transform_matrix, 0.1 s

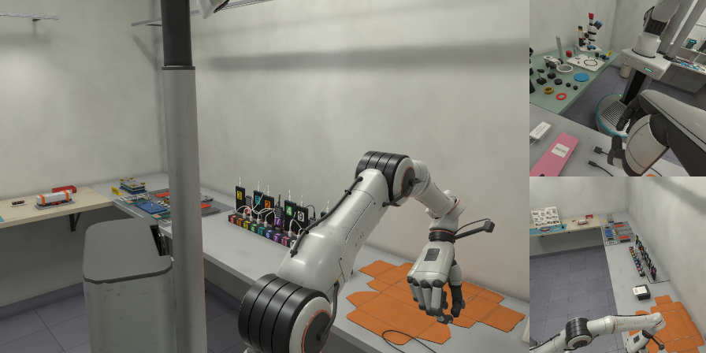R 595 187 932, 16 -30 -94, -94 -33 -5, 2, tips 24 50 154, 25 84 157, 9 62 106, -14 57 94, -30 55 85. Base. Camera -173 -545 1538, 34 91 -24, 94 -35 -1
matrix: 0.296 -0.942 0.156 0.595 -0.893 -0.331 -0.304 0.187 0.338 -0.049 -0.940 0.932; gripper: 0.002; thumb: 0.024 0.050 0.154; index: 0.025 0.084 0.157; middle: 0.009 0.062 0.106; ring: -0.014 0.057 0.094; little: -0.030 0.055 0.085
base: 0.000 0.000 0.000

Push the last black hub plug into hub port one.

matrix: 0.296 -0.942 0.155 0.599 -0.893 -0.331 -0.305 0.183 0.339 -0.049 -0.940 0.905; thumb: 0.025 0.049 0.154; little: -0.030 0.056 0.085
